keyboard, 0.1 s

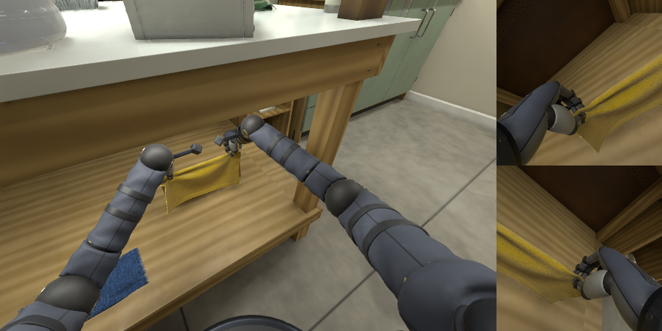R -64 489 612, -6 99 11, -51 -13 85, 1, tips 17 44 122, 22 60 126, 4 59 125, -13 54 121, -28 56 109. L -270 489 486, -7 99 11, 50 13 -85, 2, tips 17 -44 121, 21 -61 125, 4 -60 124, -12 -57 122, -28 -59 109. Base. Head -14 42. Camera 909, 0 67 74, 100 0 0

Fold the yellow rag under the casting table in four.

R> f1 x1 L> f1 x2
